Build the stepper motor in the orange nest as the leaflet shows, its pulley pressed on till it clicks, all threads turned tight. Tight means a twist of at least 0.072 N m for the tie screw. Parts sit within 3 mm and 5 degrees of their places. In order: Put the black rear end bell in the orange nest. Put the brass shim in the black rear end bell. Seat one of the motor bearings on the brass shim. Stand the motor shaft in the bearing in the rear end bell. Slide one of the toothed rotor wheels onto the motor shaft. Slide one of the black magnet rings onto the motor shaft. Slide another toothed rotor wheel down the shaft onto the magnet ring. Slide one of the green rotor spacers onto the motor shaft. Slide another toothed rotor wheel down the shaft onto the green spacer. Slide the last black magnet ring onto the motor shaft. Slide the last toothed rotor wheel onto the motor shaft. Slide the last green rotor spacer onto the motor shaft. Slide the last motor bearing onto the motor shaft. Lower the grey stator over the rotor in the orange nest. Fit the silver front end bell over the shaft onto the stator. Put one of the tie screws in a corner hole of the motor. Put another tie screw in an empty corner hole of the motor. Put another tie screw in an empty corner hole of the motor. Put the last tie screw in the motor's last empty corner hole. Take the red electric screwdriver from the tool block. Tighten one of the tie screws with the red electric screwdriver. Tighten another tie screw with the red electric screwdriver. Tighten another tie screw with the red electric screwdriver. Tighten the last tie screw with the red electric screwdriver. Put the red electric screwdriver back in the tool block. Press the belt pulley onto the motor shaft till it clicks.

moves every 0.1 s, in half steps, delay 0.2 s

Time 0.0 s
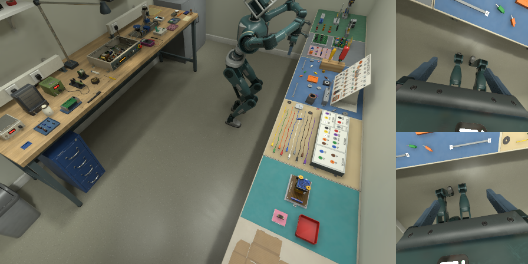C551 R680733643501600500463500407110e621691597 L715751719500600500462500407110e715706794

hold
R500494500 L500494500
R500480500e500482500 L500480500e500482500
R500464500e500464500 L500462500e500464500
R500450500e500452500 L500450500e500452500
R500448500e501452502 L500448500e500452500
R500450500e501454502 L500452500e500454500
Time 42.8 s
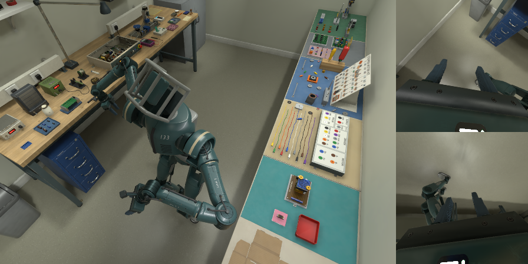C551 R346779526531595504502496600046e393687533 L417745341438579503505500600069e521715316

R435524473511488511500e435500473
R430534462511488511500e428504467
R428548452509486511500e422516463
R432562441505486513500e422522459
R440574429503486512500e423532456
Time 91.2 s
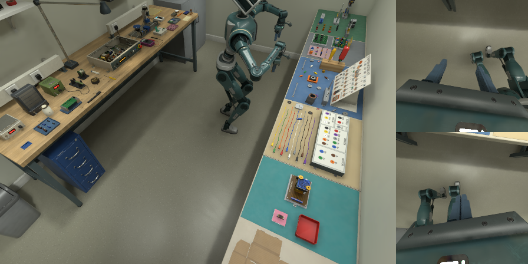C551 R653766622501600500485500401001e604736570 L687761742501600500440500420069e659714812

B563495505
B567494505
B570494504
B570494504
B569494504
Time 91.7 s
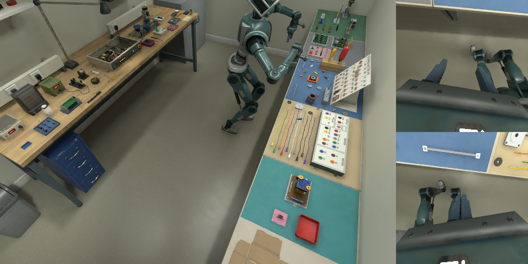C551 R683766613500600500486500401001e634736561 L715761734500600500441500419069e686714803

B566494504
B562494504
B555495504
B547496503
B538497503
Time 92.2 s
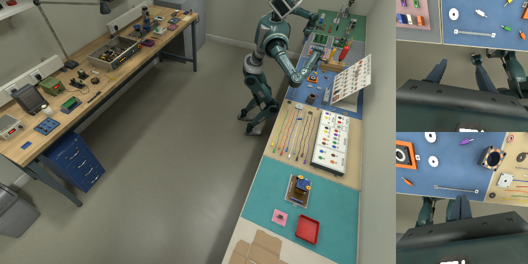C551 R718766603500600500488500401001e670736550 L748761724500600500442500419069e718714793

B529498502
B519498501
hold
hold
hold
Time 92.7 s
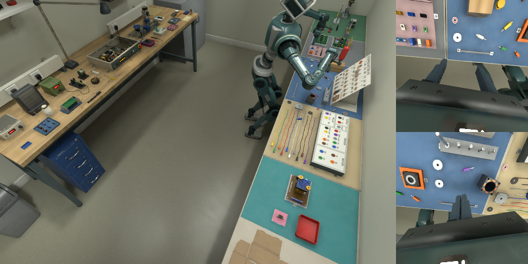C551 R736767598500600500489500401001e689736544 L766762719500600500443500418069e734714788

hold
hold
hold
hold
R495514504494506502500e504496498
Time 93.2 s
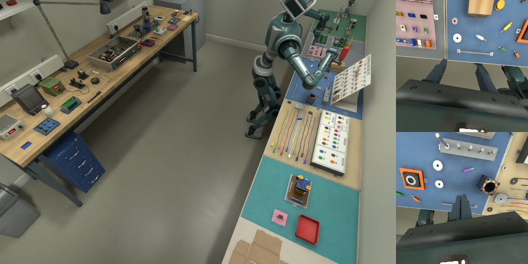C551 R736766598500600500489500401001e689736544 L765761719500600500443500418069e734714787

R489532509488514503500e512494504
R478560515476524505500e528498510
R470584521467534509500e549504523
R466598523462540512500e564508534
R467600520462540512500e570510543
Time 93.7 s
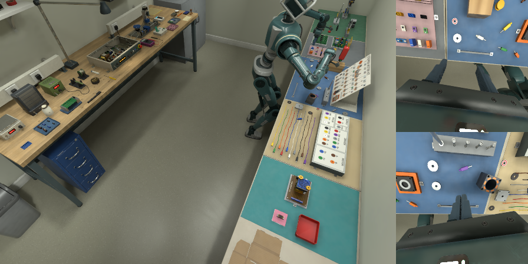C551 R734773599498600491479491403001e691735545 L765761719500600500443500418069e735714787

R476596514475526508500e548510532
R486588508490510502500e520512518
R493568503e500516506
R494548502e498516505
R498524501
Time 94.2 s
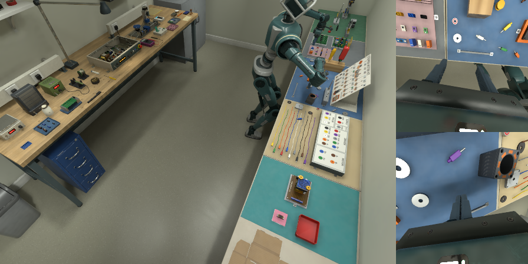C551 R728798604484594469457465417001e704738553 L765761719500600500443500418069e735714787

hold
hold
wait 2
R500502500
R500504500
R500506500
